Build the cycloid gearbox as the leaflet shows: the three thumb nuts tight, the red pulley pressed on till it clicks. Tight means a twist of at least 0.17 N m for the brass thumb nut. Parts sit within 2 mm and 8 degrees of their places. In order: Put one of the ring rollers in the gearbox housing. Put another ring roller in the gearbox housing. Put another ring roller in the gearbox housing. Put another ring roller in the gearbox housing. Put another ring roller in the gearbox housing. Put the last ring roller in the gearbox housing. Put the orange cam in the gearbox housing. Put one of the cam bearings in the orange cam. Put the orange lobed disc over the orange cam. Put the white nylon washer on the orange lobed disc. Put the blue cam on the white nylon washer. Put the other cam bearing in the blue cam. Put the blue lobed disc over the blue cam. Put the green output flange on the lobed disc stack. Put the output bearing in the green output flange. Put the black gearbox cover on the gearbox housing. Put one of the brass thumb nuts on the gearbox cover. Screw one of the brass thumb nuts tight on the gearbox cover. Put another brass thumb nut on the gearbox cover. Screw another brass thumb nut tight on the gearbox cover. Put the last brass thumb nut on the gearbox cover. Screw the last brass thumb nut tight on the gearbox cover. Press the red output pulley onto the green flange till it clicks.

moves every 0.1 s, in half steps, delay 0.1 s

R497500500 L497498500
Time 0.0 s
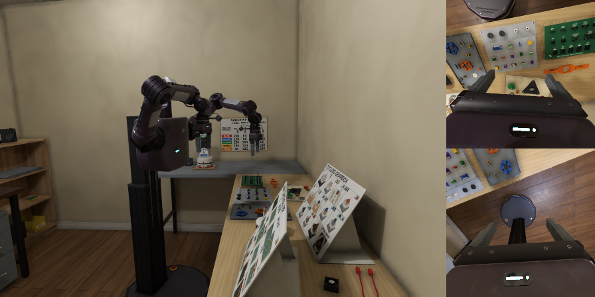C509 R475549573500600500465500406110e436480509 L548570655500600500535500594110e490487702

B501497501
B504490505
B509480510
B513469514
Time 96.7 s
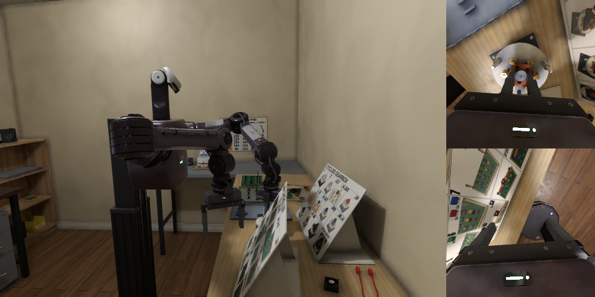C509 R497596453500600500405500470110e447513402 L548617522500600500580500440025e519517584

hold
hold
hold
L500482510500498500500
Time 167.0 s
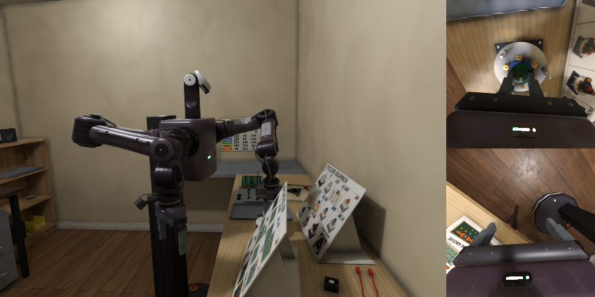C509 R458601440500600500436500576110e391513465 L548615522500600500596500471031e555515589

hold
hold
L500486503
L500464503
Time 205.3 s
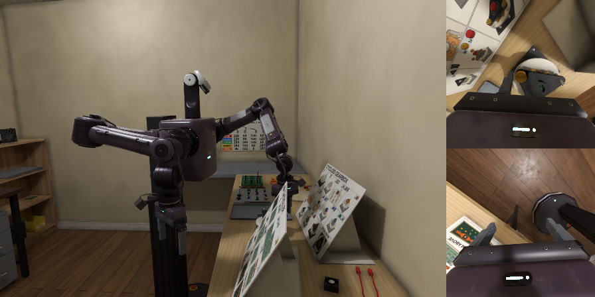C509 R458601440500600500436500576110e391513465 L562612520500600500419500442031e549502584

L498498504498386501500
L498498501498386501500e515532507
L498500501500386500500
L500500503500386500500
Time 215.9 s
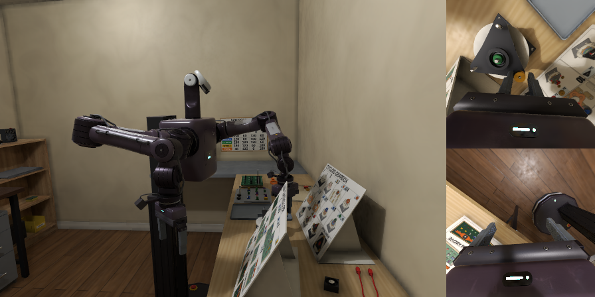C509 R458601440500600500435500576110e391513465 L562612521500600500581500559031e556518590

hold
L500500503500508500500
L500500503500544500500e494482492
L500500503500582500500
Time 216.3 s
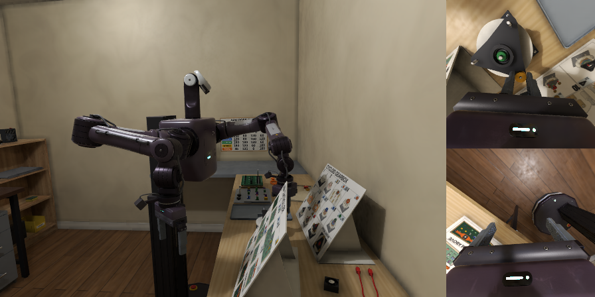C509 R458601440500600500436500576110e391513465 L562612520500600500583500556024e556517590

L500500503500600500500
L500500503499604498500e489472488
L500500503500604497500
L500500503500602497500
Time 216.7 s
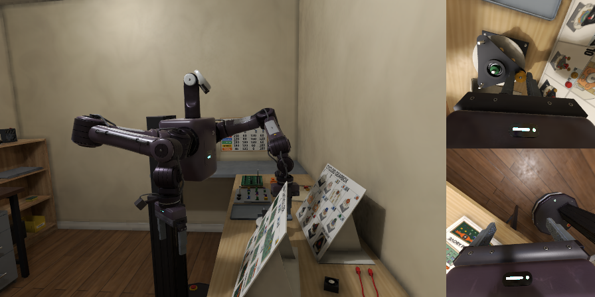C509 R458601440500600500435500576110e391513465 L562612520500600500600500494024e554512589

L500500503502602499500e484472484
L500500503500602500500
L500500503500604500500
L500500503499604498500e479468481
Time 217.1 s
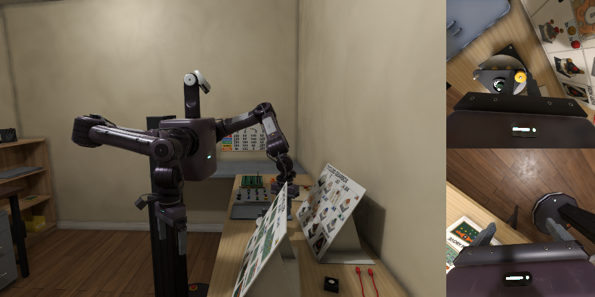C509 R458601440500600500435500576110e391513465 L562612520500600500566500425024e551506586

L500500503499602498500
L500500503500602497500e486486488
L500500503500604497500e497500495
L500500503500604500500
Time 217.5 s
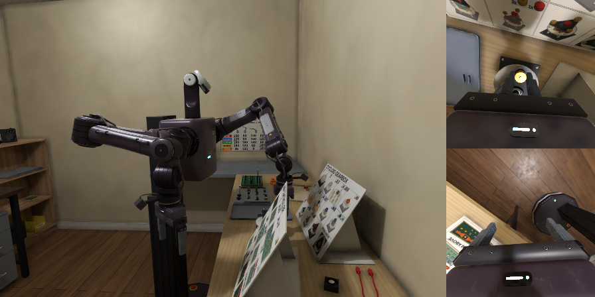C509 R458601440500600500435500576110e391513465 L562612520500600500494500400024e548500583

L500500503500602500500e497498492
L500500503500602500514e499502496
L500500503500602500507e500504497
L500500503502596499500e500504497
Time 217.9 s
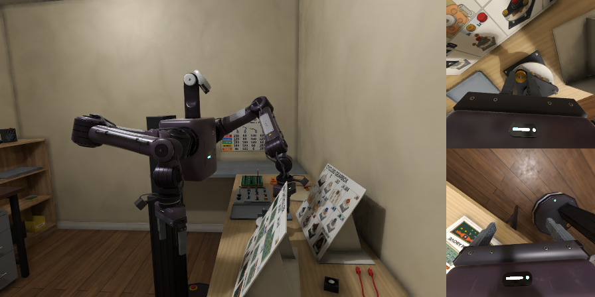C509 R458601440500600500436500576110e391513465 L562612520500600500425500434024e547499583

L500500503500560500500
hold
hold
hold
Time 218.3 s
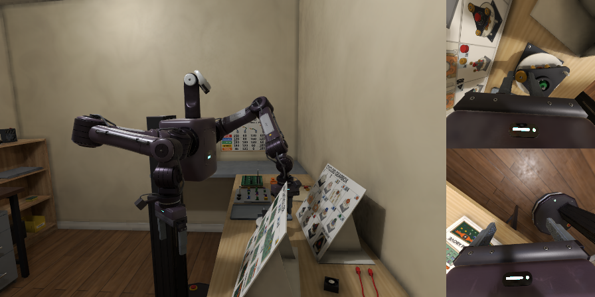C509 R458601440500600500435500576110e391513465 L562612521500600500403500475031e547500583

hold
hold
L500498503499456498500
L500498503499412498500
L500500503500398500500
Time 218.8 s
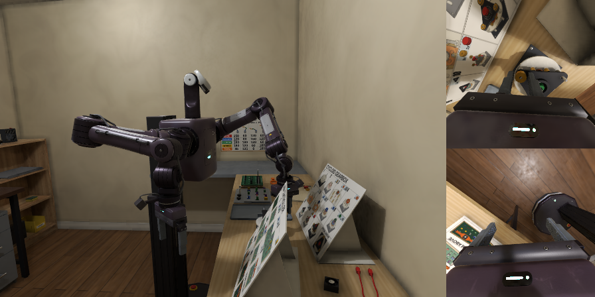C509 R458601440500600500436500576110e391513465 L562612521500600499412500453031e548501584

L500500503501398502500
L497498502500398500500
L497498502500398500500
L500498503500398500500e511528505
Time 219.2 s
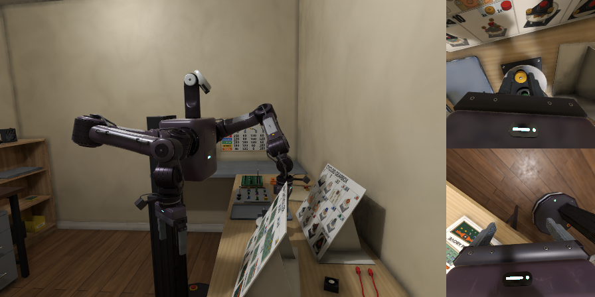C509 R458601440500600500435500576110e391513465 L562612520500600500471500404031e552508587

L500500503500398500500
L498500501500396500500
L497500502500396500500
L498498504500398500500e506522505
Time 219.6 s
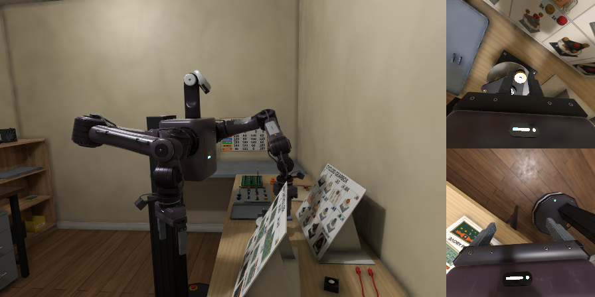C509 R458601440500600500436500576110e391513465 L562612520500600500547500412031e555515589

L500498503499398498500e501504502
L498498501499398498500e500506497
L498498501500398500500e498500494
L500500503498396501500e498500494
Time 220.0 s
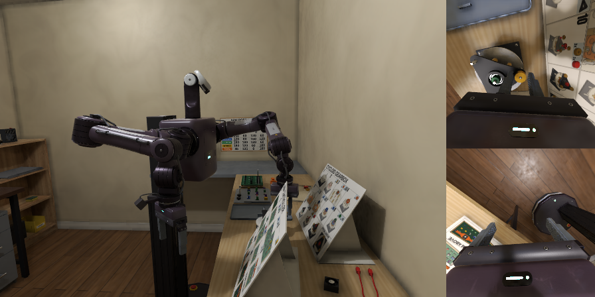C509 R458601440500600500436500576110e391513465 L562612520501600500596499471031e556518590

L500498503498404501469e498494497
L498498504500440500500
hold
hold
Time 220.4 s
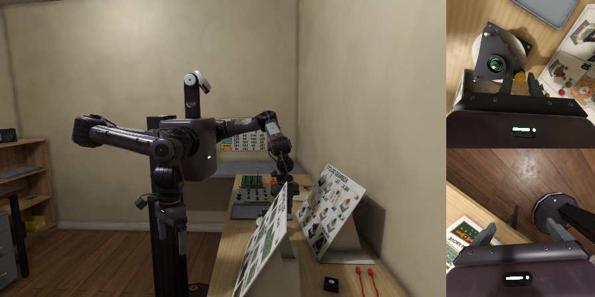C509 R458601440500600500436500576110e391513465 L562612521501600500596499526031e556517590

hold
hold
L501500502500506500500
L501500502500544500500
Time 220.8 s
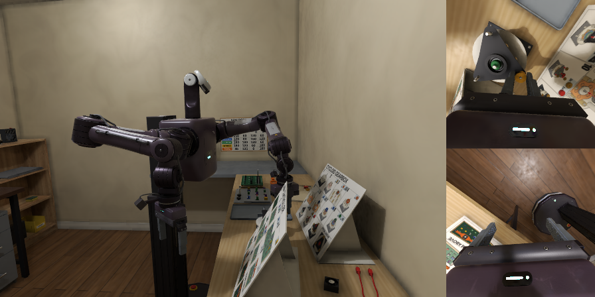C509 R458601440500600500436500576110e391513465 L562612521500600500597500526024e556517590

L501500502500584500500
L500500503500600500500e489472488
L500500503500602500500
L500500503500604500500
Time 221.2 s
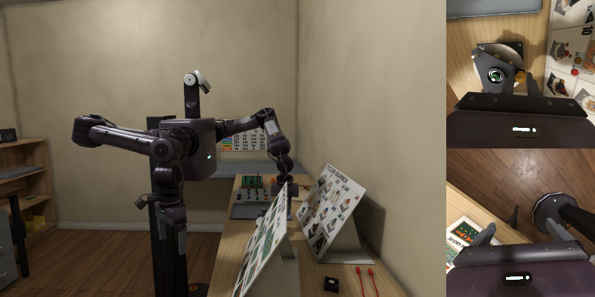C509 R458601440500600500435500576110e391513465 L562612521500600500594500466024e555513589

L500500503500604500500e485470486
L500500503500604500500
L500500503499602498500
L500500503499602498500e480470482
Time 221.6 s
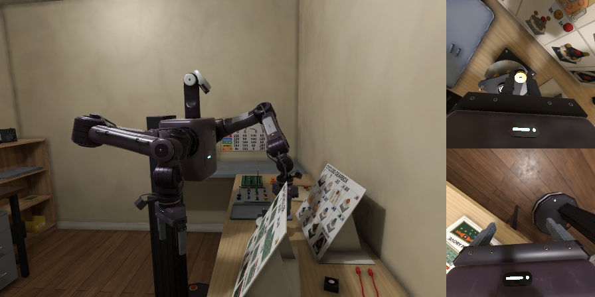C509 R458601440500600500436500576110e391513465 L562612521500600500541500409024e552507586

L500500503499604498500
L500500503500604497500e484482484
L500500503502602499500e491492491
L500500503500602500500e497498495
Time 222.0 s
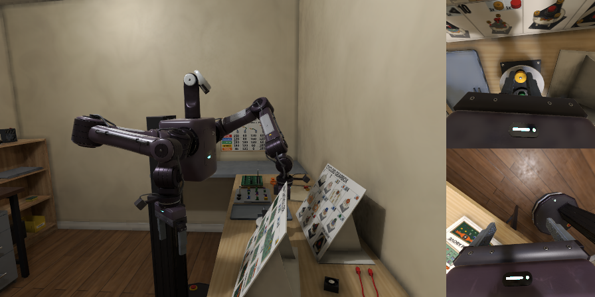C509 R458601440500600500436500576110e391513465 L562612520501600500464500407024e548501584

L500498503500602500515e495496493
L500498503500604500507e499500496
L500498503500596500500e500502497
L500498503499558498500
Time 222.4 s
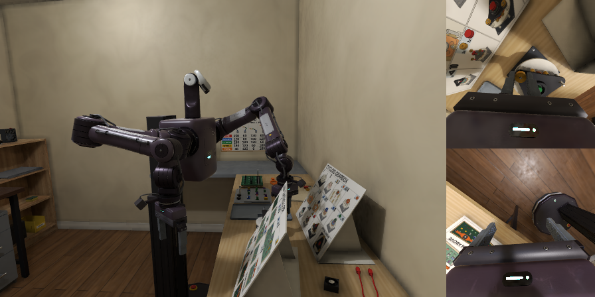C509 R458601440500600500436500576110e391513465 L562612520500600500409500459024e547500583

L500498503499520498500
hold
hold
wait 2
L498500504500456500500
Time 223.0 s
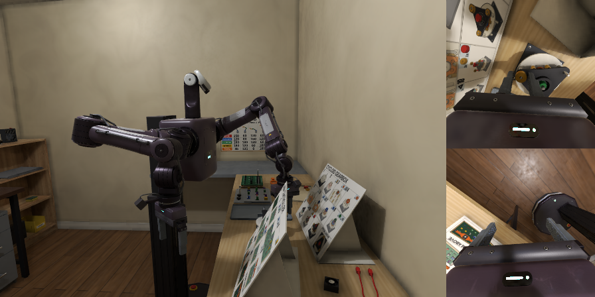C509 R458601440500600500435500576110e391513465 L562612520501600500403500475031e547499583

L498500504500412500500
L500500503500398500500
L500498503498398501500
L498498501498398501500
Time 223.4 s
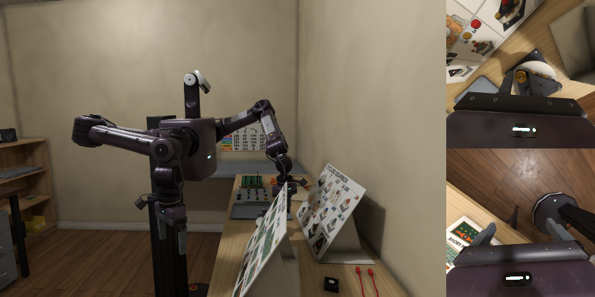C509 R458601440500600500436500576110e391513465 L562613521501600500429500430031e550504585

L498498501500398500500
L500500503500398500500
L500500503500396500500e509526506
L500498503500396500500
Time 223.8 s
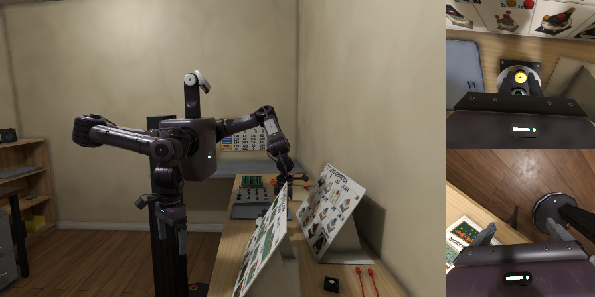C509 R458601440500600500435500576110e391513465 L562612521500600500499500400031e554512589

L497498502500398500500
L497500502500398500500
L500500503500398500500e502508499
L500498503500396500500
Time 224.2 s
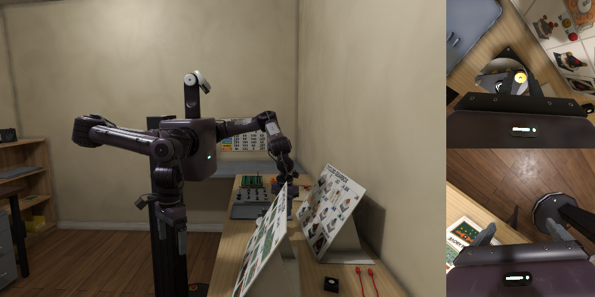C509 R458601440500600500436500576110e391513465 L562612521500600500571500429031e556518590

L498498501500404500469e497498492
L498500501500442500500
L498498501500480500500
hold
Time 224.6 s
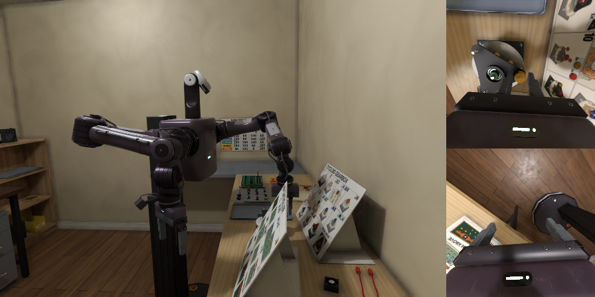C509 R458601440500600500435500576110e391513465 L562613520500600500599500486031e556517590

hold
hold
L501498504499508498500
L500498503499542498500e495482496
